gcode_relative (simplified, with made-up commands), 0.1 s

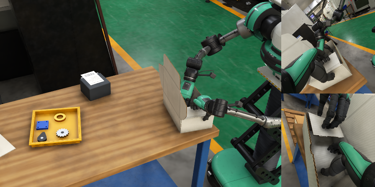R 524 -36 867, 0 -1 -100, 72 70 0, 71, tips 14 7 125, 21 95 125, 4 93 125, -13 96 122, -28 97 106. L 510 90 933, -2 -34 -94, 7 94 -34, 47, tips 15 -14 124, 21 -75 125, 4 -76 125, -13 -74 122, -27 -75 109. Base. Camera 1253 1245 1973, -29 -76 -57, -94 34 2

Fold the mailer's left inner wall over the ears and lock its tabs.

T1 G91 G1 X0.0 Y0.0 Z0.0 A0.0 B0.0 C0.0 S80.8
T2 G91 G1 X0.1 Y-0.9 Z-3.4 A3.9 B-0.3 C0.0 S31.4
